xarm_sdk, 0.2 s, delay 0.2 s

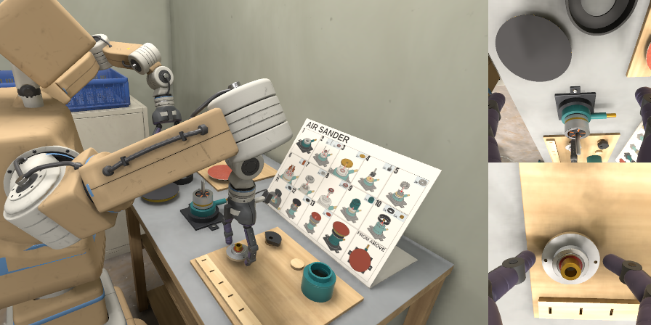R 378 -243 32, 0 0 -100, -2 -100 0, 68, tips 0 -43 146, 0 42 146. L 381 155 137, 0 -34 -94, 100 -1 0, 126, tips 0 75 146, 0 -74 147. Base. Camera 39 -721 524, 53 74 -41, 83 -56 5
right.set_servo_cartesian([378.0, -243.1, 31.7, -179.8, 0.2, -1.0])
right.set_gripper_position(456)
right.move_thumb(0.0, -42.5, 146.0)
right.move_index(0.0, 41.8, 146.4)
left.set_servo_cartesian([381.0, 154.6, 136.5, 179.8, 20.1, 89.4])
left.set_gripper_position(850)
left.move_thumb(0.0, 74.6, 145.9)
left.move_index(0.0, -74.3, 146.6)
base.move(0.0, 0.0, 0.0)

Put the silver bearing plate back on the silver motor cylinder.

right.set_servo_cartesian([378.0, -243.0, 31.7, -179.8, 0.2, -1.0])
right.set_gripper_position(385)
right.move_thumb(0.0, -37.5, 146.0)
right.move_index(0.0, 36.8, 146.4)
left.set_servo_cartesian([381.2, 154.5, 136.5, 179.8, 20.1, 89.4])
left.move_thumb(0.0, 74.9, 145.9)
left.move_index(0.0, -74.2, 146.7)
base.move(0.1, 0.1, 0.0)
